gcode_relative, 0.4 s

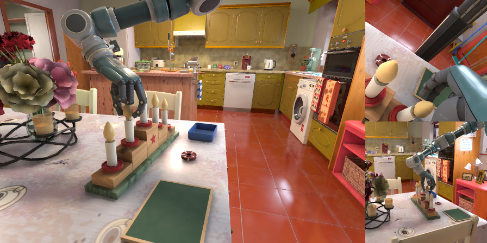R 514 -183 170, 0 1 -100, -99 17 1, 32, tips 15 23 125, 24 71 125, 6 70 125, -10 41 66, -21 39 60. Base. Camera 314 284 297, 12 -95 -30, -99 -13 2

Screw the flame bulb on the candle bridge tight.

G91 G1 X0.6 Y-0.1 Z-0.8 A0.2 B-0.1 C-0.7 S22.5
M100 (thumb) 0.1 5.5 0.0
M100 (index) 0.5 -4.6 -0.2
M100 (middle) 0.0 -6.1 0.0
